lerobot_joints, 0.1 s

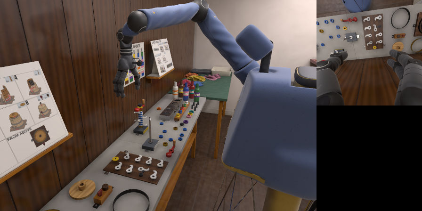R joints 140 -6 -109 84 -70 52 91, 642 262 434, 0 0 -100, 0 100 0, 116, tips 0 -73 177, 15 66 178, -15 66 178. Torso joints 592. Base. Camera -5 1045 736, 48 -80 -36, -86 -51 -1
{"j1.pos": 140.3, "j2.pos": -5.9, "j3.pos": -109.0, "j4.pos": 84.4, "j5.pos": -70.4, "j6.pos": 52.0, "j7.pos": 91.0, "grip.pos": 76, "thumb_x.pos": 0.0, "thumb_y.pos": -72.8, "thumb_z.pos": 176.7, "index_x.pos": 15.2, "index_y.pos": 65.7, "index_z.pos": 178.1, "middle_x.pos": -15.2, "middle_y.pos": 65.7, "middle_z.pos": 178.1, "t1.pos": 592.3, "forward.pos": 0.0, "left.pos": 0.0, "turn_left.pos": 0.0}

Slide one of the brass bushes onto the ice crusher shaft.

{"j1.pos": 140.3, "j2.pos": -5.9, "j3.pos": -109.0, "j4.pos": 84.4, "j5.pos": -70.4, "j6.pos": 52.0, "j7.pos": 91.0, "grip.pos": 65, "thumb_x.pos": 0.0, "thumb_y.pos": -65.3, "thumb_z.pos": 176.8, "index_x.pos": 15.2, "index_y.pos": 53.8, "index_z.pos": 178.1, "middle_x.pos": -15.2, "middle_y.pos": 53.8, "middle_z.pos": 178.1, "t1.pos": 592.3, "forward.pos": 0.0, "left.pos": 0.0, "turn_left.pos": 0.0}
